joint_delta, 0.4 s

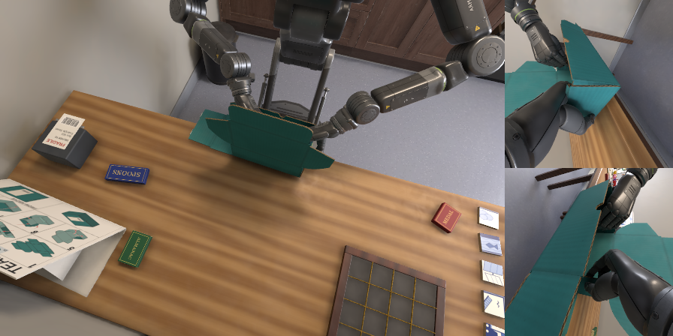R joints 17 35 -49 111 12 -43 -27, 444 -96 863, 66 -17 -73, 27 96 2, 0, tips 10 40 122, 17 52 124, 7 45 63, -10 43 56, -22 42 51. L joints 41 47 -78 104 36 -24 -34, 447 109 845, 64 0 -77, 0 100 0, 6, tips 14 -39 121, 20 -60 123, 3 -60 125, -12 -60 122, -27 -61 109. Torso joints 390. Base. Camera 852 40 1590, -40 -10 -91, -28 96 1

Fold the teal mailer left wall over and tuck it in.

R505498495493507499496500t507530484i506472483r500500500l501499501 L462484519471446530506494t503489497i501499500m501506498r500503499l499499500 B500500500
